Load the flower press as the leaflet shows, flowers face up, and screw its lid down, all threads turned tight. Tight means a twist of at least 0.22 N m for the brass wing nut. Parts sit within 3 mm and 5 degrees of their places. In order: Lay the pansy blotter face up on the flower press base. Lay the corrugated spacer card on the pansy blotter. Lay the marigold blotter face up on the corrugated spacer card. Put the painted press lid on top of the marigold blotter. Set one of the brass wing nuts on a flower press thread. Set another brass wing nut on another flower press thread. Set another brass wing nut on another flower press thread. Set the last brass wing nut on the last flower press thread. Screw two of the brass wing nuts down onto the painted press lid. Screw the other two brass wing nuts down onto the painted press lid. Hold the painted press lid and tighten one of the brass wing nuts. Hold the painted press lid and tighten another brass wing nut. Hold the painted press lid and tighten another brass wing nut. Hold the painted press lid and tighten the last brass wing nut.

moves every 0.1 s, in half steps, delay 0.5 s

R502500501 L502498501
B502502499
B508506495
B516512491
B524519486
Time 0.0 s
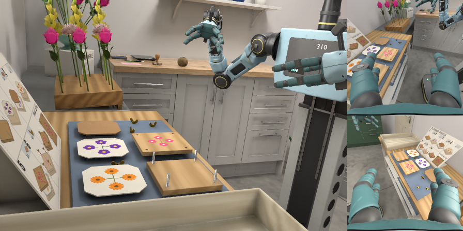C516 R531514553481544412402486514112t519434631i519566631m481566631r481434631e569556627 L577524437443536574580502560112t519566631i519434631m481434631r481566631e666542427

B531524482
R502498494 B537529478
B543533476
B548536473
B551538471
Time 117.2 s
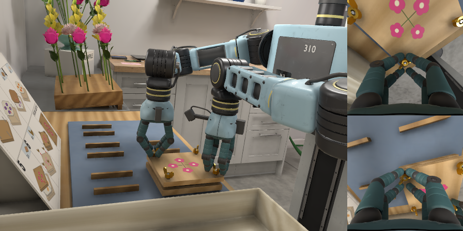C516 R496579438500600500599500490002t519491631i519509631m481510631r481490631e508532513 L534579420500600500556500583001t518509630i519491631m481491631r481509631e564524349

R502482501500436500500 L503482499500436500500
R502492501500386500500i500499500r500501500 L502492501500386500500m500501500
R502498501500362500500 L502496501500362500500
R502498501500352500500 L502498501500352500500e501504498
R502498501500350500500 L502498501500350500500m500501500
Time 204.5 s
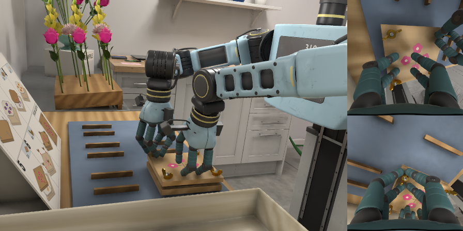C516 R496580439500600500576500565001t519491631i519507630m481510631r481493630e509533513 L518579420489594532470466589023t519519632i519480631m481480631r481519631e569507343

R499498497502432501500r500478505 Li500488503
R501480498500426500500
R501462498500438500500 L502516501
R503462499500462500500i500502500r500507498 L502494501
R500476500500486500500i500492498r500515497 L500468500500500500500t500494500i500499502m500496503r500495500
R500488500500518500500i500489497r500516496 L491450492492498497500i500505500m500504501
R504494500500542500500t500493500i500497498m500507500r500504498 L478442483483498494500t500494499i500510498m500510498r500495499
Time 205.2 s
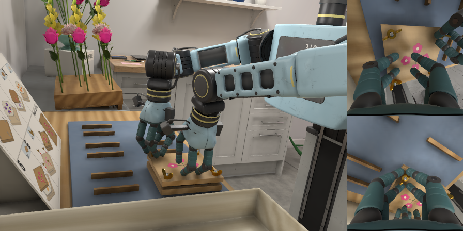C516 R496580438500600500559500580008t519491631i519515633m481510631r481480634e508532513 L518579420489594532470466589023t519519631i519480631m481480631r481519631e569507343

R513498501496550495500t500490500i500504499m500510500r500495499 L463456476470498491500t500494500i500510499m500512498r500494500
R519500503491546492500i500506499 L452478471464496486500i500508499m500510498r500495500
R527500503486542489500 L446496470459496486500i500506499r500495500
R532498502483542486500 L446506470461496487500t500495498i500508497m500508497r500494498
R538498503481542485500r500500499 L452520471470498491500t500500499i500502500m500502500r500498500
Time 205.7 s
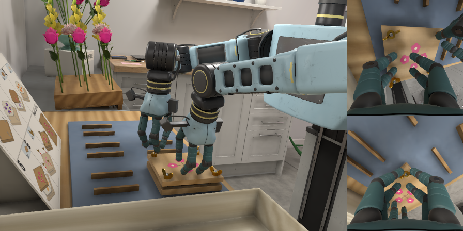C516 R496575438500600500547500589007t519490631i519514632m481510631r481487632e508530513 L517575419490595530469468589018t519514632i519480633m481478633r481516631e568504344

R541498503481544485500r500500499 L461530475480498494500t500501500
R541498503481544485500 L476526482m500499501r500501501
R541498503479544484500 L488516490
R539498502479544484500
R539500502481542485500
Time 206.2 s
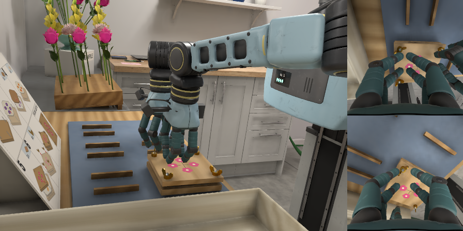C516 R500574438505600492572502569022t519481631i519519631m481519631r481480632e509533518 L507572412498600507465493593000t519507631i519492630m481491630r481508630e559500355

R532508502484534488500
R525518502488524490500
R516530501492514495500
R510538499
R504538500
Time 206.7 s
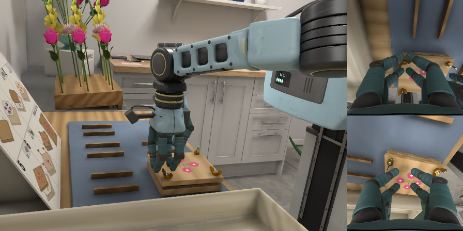C516 R508574438510596475590502544022t519481631i519519631m481519631r481481631e513537527 L503576409500600500464500593003t519509631i519491631m481491631r481509631e556502358

R503530499
R504522500
hold
Ri500501501
hold
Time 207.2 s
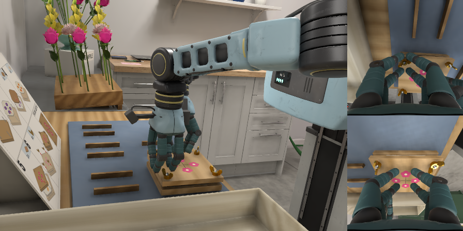C516 R512579438511594467595500531022t519481631i519519631m481519631r481481631e516540531 L503576409500600500464500593003t519509631i519491631m481491631r481509631e556502358

hold
Ri500501502 L500500500
Ri500502502
hold
L497500501
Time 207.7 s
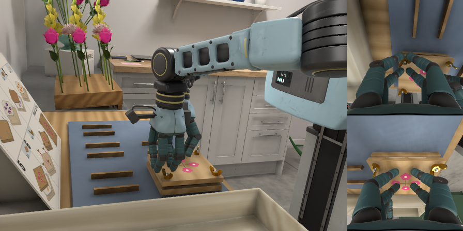C516 R512579438509594467595501530022t518481631i519519630m481519631r481481631e516540531 L503576409500600500464500593003t519509631i519491631m481491631r481509631e556502358

Ri500502502
Ri500502503
Ri500503503 L500500500
hold
Rt501500501
hold
Ri500504503 L504500500
L514500504
Ri500505502 L518510505
L514526504
